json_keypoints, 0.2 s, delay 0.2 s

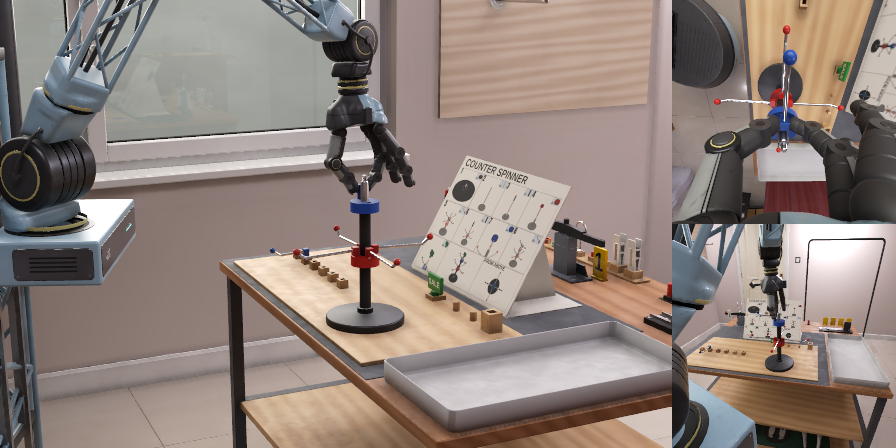R 635 169 293, 6 -3 -100, 92 39 5, 8, tips 0 -16 175, 30 95 176, 0 15 177, -30 95 176. Base. Camera 564 -1870 702, 1 97 -24, 100 -1 -1
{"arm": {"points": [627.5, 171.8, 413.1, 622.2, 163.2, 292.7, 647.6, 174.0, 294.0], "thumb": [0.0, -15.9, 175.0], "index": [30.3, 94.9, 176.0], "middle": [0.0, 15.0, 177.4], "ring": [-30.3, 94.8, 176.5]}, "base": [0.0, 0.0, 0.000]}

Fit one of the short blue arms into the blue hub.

{"arm": {"points": [627.4, 172.0, 404.0, 625.5, 164.9, 283.9, 643.9, 172.8, 284.8], "thumb": [0.0, -7.4, 171.5], "index": [30.3, 94.7, 176.1], "middle": [0.0, 0.0, 170.9], "ring": [-30.3, 94.4, 176.6]}}
